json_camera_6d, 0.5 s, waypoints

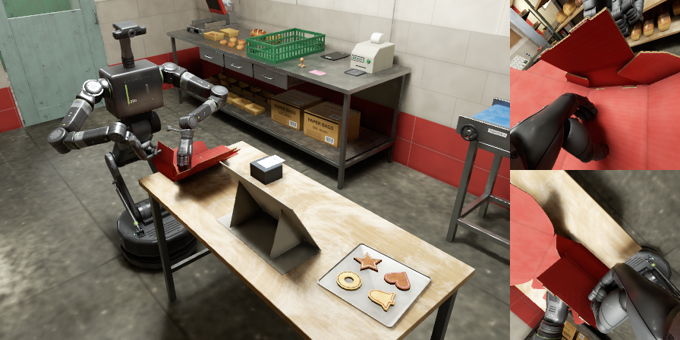R -467 -93 2047, 78 -13 61, -4 96 26, 0, tips 21 44 80, 17 48 124, 6 43 74, -10 40 66, -22 39 60. L -360 -18 2131, 3 87 50, 14 -50 86, 60, tips 15 -9 124, 21 -84 125, 4 -84 125, -12 -85 122, -27 -83 111. Base. Camera 1879, -4 -86 -50
{"right": {"position": [-0.467, -0.093, 2.047], "rotation": [0.627, 0.227, -0.745, -0.039, 0.965, 0.261], "gripper": 0.000, "thumb": [0.021, 0.044, 0.080], "index": [0.017, 0.048, 0.124], "middle": [0.006, 0.043, 0.074], "ring": [-0.010, 0.040, 0.066], "little": [-0.022, 0.039, 0.060]}, "left": {"position": [-0.360, -0.018, 2.131], "rotation": [-0.989, -0.040, 0.139, 0.141, -0.498, 0.856], "gripper": 0.060, "thumb": [0.015, -0.009, 0.124], "index": [0.021, -0.084, 0.125], "middle": [0.004, -0.084, 0.125], "ring": [-0.012, -0.085, 0.122], "little": [-0.027, -0.083, 0.111]}, "base": [0.000, 0.000, 0.000]}

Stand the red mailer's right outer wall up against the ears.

{"right": {"position": [-0.537, -0.052, 1.997], "rotation": [0.625, 0.030, -0.780, 0.088, 0.990, 0.108], "gripper": 0.000, "thumb": [0.021, 0.044, 0.080], "index": [0.017, 0.051, 0.125], "middle": [0.006, 0.044, 0.074], "ring": [-0.010, 0.040, 0.066], "little": [-0.022, 0.038, 0.060]}, "left": {"position": [-0.362, -0.037, 2.131], "rotation": [-0.992, -0.026, 0.122, 0.118, -0.500, 0.858], "gripper": 0.063, "thumb": [0.016, -0.007, 0.125], "index": [0.021, -0.084, 0.125], "middle": [0.003, -0.087, 0.126], "ring": [-0.012, -0.085, 0.122], "little": [-0.027, -0.087, 0.110]}, "base": [0.000, 0.000, 0.000]}
